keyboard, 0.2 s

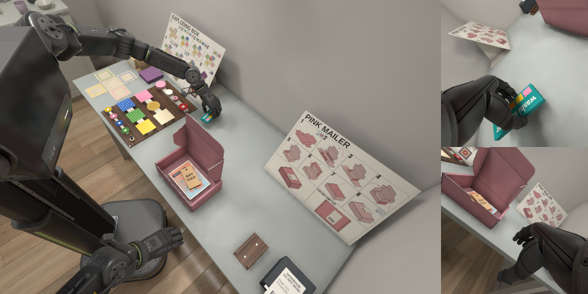R -127 730 151, 11 99 9, 77 -14 62, 64, tips 13 1 104, 17 77 105, 3 77 105, -11 78 102, -24 79 90. L -5 800 740, 3 100 6, -82 0 57, 37, tips 14 -14 104, 17 -63 105, 3 -64 105, -11 -64 102, -24 -60 92. Base. Camera 858, 4 82 57, 100 -5 0

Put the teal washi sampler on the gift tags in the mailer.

L> a14 r21 s11 k1 q6 l1 x15
